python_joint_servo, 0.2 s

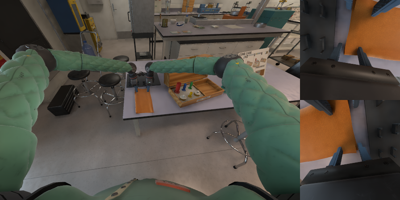R joints 88 19 -108 77 99 -68 -39, 873 21 15, -7 12 -99, 99 9 -6, 48. L joints 95 30 -118 84 105 -61 -36, 869 124 15, -5 -13 -99, -99 -9 6, 48. Torso joints 614. Base. Head 0 46. Camera 147 1 624, 69 0 -72, 0 -100 0
right.servo_j([1.537, 0.335, -1.877, 1.346, 1.734, -1.188, -0.689])
right.gripper.move(0.048)
left.servo_j([1.656, 0.520, -2.062, 1.467, 1.826, -1.058, -0.636])
left.gripper.move(0.048)
torso.move(0.614)
base.move(0.000, 0.000, 0.000)
head.move(-0.001, 0.798)

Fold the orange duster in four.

right.servo_j([1.531, 0.331, -1.877, 1.335, 1.734, -1.188, -0.695])
left.servo_j([1.649, 0.516, -2.062, 1.459, 1.826, -1.057, -0.639])
